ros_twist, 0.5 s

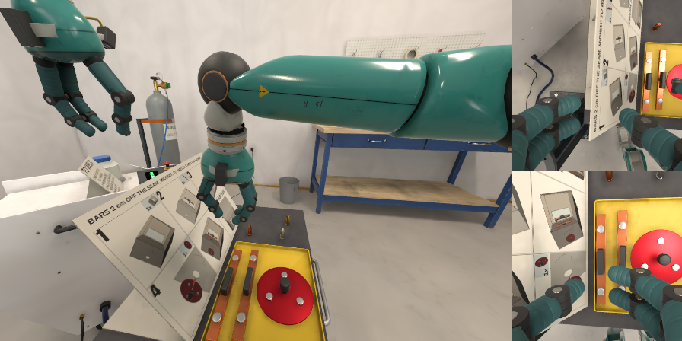R 498 56 865, 21 8 -97, -10 -99 -10, 21, tips 0 -20 145, 12 18 146, -12 18 146. L 487 244 1040, 25 1 -97, -15 -99 -4, 35, tips 0 29 146, 12 -23 146, -12 -23 146. Base. Head 0 20. Camera 201 0 1064, 94 0 -34, 0 -100 0

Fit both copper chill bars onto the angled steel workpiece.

right_twist: {linear: {x: 0.003, y: 0.011, z: -0.178}, angular: {x: 0.03, y: 0.13, z: -0.07}}
right_gripper: {position: 0.022}
right_thumb: {thumb_x: 0.000, thumb_y: 0.000, thumb_z: 0.000}
right_index: {index_x: 0.000, index_y: 0.000, index_z: 0.000}
right_middle: {middle_x: 0.000, middle_y: 0.000, middle_z: 0.000}
left_twist: {linear: {x: 0.017, y: 0.020, z: -0.053}, angular: {x: 0.07, y: 0.25, z: 0.01}}
left_gripper: {position: 0.031}
left_thumb: {thumb_x: 0.000, thumb_y: -0.003, thumb_z: 0.002}
left_index: {index_x: 0.000, index_y: -0.011, index_z: 0.002}
left_middle: {middle_x: 0.000, middle_y: -0.011, middle_z: 0.002}
cmd_vel: {linear: {x: 0.000, y: 0.000}, angular: {z: 0.000}}
head: {pan: 0.00, tilt: 0.00}
